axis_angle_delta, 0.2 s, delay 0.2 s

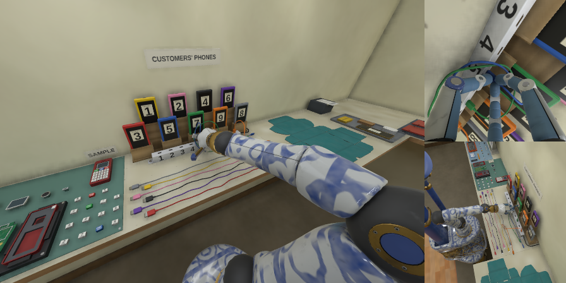R 528 -80 61, 89 -2 -45, 45 3 89, 5, tips 0 -14 142, 7 5 145, -9 4 145. Base. Head -26 35. Camera 18 112 417, 74 -36 -57, -44 -90 0

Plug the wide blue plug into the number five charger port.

position: 0.1 0.0 -0.7; rotation: 0.01 1.00 0.01 13.2; gripper: 0.4; thumb: 0.0 0.5 -0.3; index: -1.7 -1.0 -1.1; middle: 1.8 -0.9 -1.1
base: 0.0 0.0 0.0
